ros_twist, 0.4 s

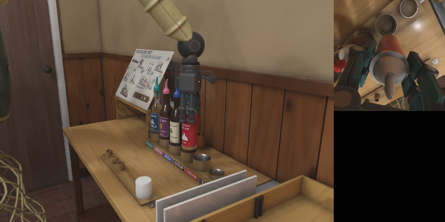R 774 -479 223, 0 0 -100, -70 -71 0, 51. Camera 364 -1266 481, 37 89 -26, 92 -39 -1

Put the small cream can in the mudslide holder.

twist: {linear: {x: 0.091, y: -0.031, z: -0.056}, angular: {x: 0.00, y: 0.00, z: -0.43}}
gripper: {position: 0.042}
